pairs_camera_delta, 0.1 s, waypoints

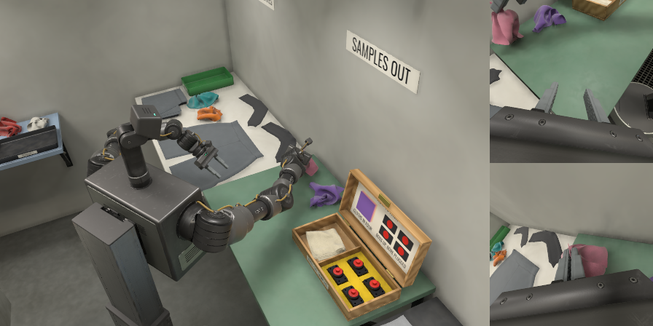R 268 -49 2048, 33 -14 94, 85 48 -23, 3. L -104 36 2008, 74 66 15, -55 71 -44, 50. Base. Camera 1376, -9 -78 -61

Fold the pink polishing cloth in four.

R: position x=-1 y=-9 z=-8 rotation rx=-0.3 ry=+0.3 rz=-0.6 grip=-3 | L: position x=+0 y=+1 z=+0 rotation rx=+0.1 ry=-0.7 rz=+0.5 | base forward=+0 left=+0 turn_left=+0.0
